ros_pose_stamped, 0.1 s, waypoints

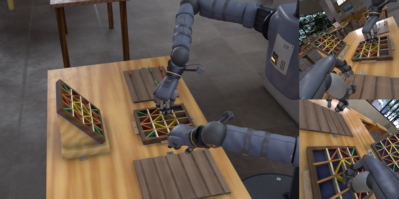R 518 -81 43, 0 0 -100, 74 67 0, 0, tips 15 39 125, 24 51 126, 6 51 126, -10 40 66, -22 39 59. L 541 203 93, -1 -34 -94, -58 77 -27, 24, tips 15 -27 124, 24 -66 125, 6 -66 126, -10 -40 66, -21 -39 60. Base. Camera 832 1222 929, -16 -84 -53, -98 20 -3
right_pose: {position: {x: 0.5179, y: -0.0805, z: 0.0427}, orientation: {x: -0.406, y: -0.914, z: -0.001, w: 0.001}}
right_gripper: {position: 0.0000}
right_thumb: {thumb_x: 0.0152, thumb_y: 0.0394, thumb_z: 0.1250}
right_index: {index_x: 0.0242, index_y: 0.0511, index_z: 0.1256}
right_middle: {middle_x: 0.0065, middle_y: 0.0511, middle_z: 0.1256}
right_ring: {ring_x: -0.0095, ring_y: 0.0398, ring_z: 0.0661}
right_little: {little_x: -0.0216, little_y: 0.0386, little_z: 0.0594}
left_pose: {position: {x: 0.5410, y: 0.2029, z: 0.0929}, orientation: {x: 0.298, y: -0.939, z: 0.163, w: 0.055}}
left_gripper: {position: 0.0238}
left_thumb: {thumb_x: 0.0151, thumb_y: -0.0272, thumb_z: 0.1243}
left_index: {index_x: 0.0238, index_y: -0.0660, index_z: 0.1250}
left_middle: {middle_x: 0.0065, middle_y: -0.0661, middle_z: 0.1257}
left_ring: {ring_x: -0.0097, ring_y: -0.0400, ring_z: 0.0657}
left_little: {little_x: -0.0214, little_y: -0.0392, little_z: 0.0597}
base: {forward: 0.0000, left: 0.0000, turn_left: 0.000}

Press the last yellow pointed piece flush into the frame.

right_pose: {position: {x: 0.5172, y: -0.0810, z: 0.0289}, orientation: {x: -0.405, y: -0.914, z: 0.001, w: -0.001}}
right_gripper: {position: 0.0002}
right_thumb: {thumb_x: 0.0162, thumb_y: 0.0464, thumb_z: 0.1220}
right_index: {index_x: 0.0232, index_y: 0.0471, index_z: 0.1246}
right_middle: {middle_x: 0.0065, middle_y: 0.0481, middle_z: 0.1236}
right_ring: {ring_x: -0.0095, ring_y: 0.0408, ring_z: 0.0641}
right_little: {little_x: -0.0206, little_y: 0.0395, little_z: 0.0584}
left_pose: {position: {x: 0.5403, y: 0.2024, z: 0.0921}, orientation: {x: 0.295, y: -0.940, z: 0.161, w: 0.056}}
left_gripper: {position: 0.0237}
left_thumb: {thumb_x: 0.0150, thumb_y: -0.0277, thumb_z: 0.1242}
left_index: {index_x: 0.0238, index_y: -0.0661, index_z: 0.1250}
left_middle: {middle_x: 0.0065, middle_y: -0.0659, middle_z: 0.1258}
left_ring: {ring_x: -0.0097, ring_y: -0.0399, ring_z: 0.0657}
left_little: {little_x: -0.0212, little_y: -0.0393, little_z: 0.0598}
